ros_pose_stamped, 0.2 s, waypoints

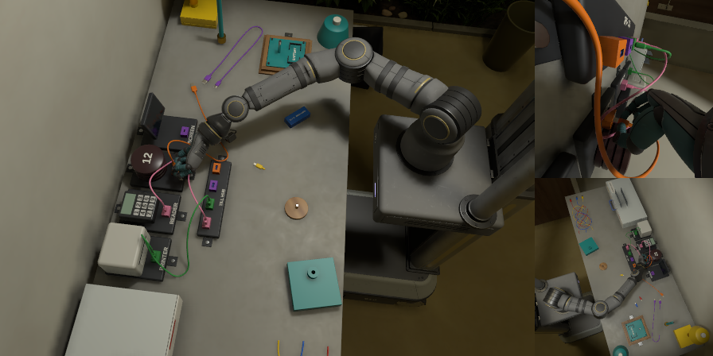R 695 125 42, 82 12 -55, -5 99 14, 1, tips 13 30 90, 16 48 93, 5 38 53. Base. Camera 437 622 1047, 2 -44 -90, -99 -12 4
pose: {position: {x: 0.6955, y: 0.1248, z: 0.0418}, orientation: {x: 0.012, y: 0.881, z: 0.076, w: 0.467}}
gripper: {position: 0.0010}
thumb: {thumb_x: 0.0133, thumb_y: 0.0296, thumb_z: 0.0903}
index: {index_x: 0.0158, index_y: 0.0481, index_z: 0.0926}
middle: {middle_x: 0.0050, middle_y: 0.0382, middle_z: 0.0528}
base: {forward: 0.0000, left: 0.0000, turn_left: 0.000}

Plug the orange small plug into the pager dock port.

pose: {position: {x: 0.6955, y: 0.1248, z: 0.0438}, orientation: {x: -0.012, y: 0.897, z: 0.030, w: 0.440}}
gripper: {position: 0.0000}
thumb: {thumb_x: 0.0158, thumb_y: 0.0406, thumb_z: 0.0848}
index: {index_x: 0.0176, index_y: 0.0361, index_z: 0.0851}
middle: {middle_x: 0.0050, middle_y: 0.0382, middle_z: 0.0521}
base: {forward: 0.0000, left: 0.0001, turn_left: 0.000}
